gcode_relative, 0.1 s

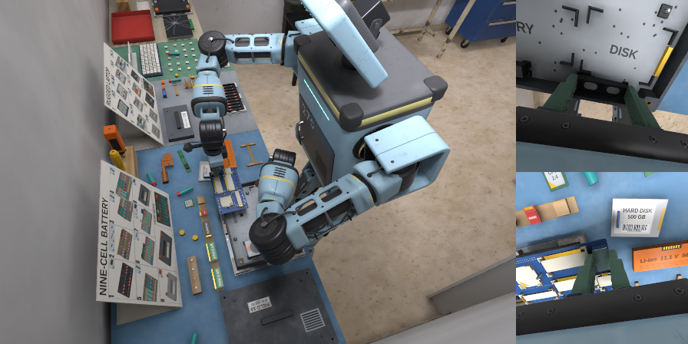R 401 -101 103, 1 0 -100, 0 -100 0, 20. L 198 30 48, 1 0 -100, 0 -100 0, 69. Base. Camera 475 556 988, -21 -55 -81, -96 29 5

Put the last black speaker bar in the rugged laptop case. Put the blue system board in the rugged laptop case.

T1 G91 G1 X0.0 Y0.0 Z0.0 A0.0 B0.0 C0.0 S0.0
T2 G91 G1 X0.0 Y-0.2 Z1.6 A0.0 B0.0 C0.0 S57.9
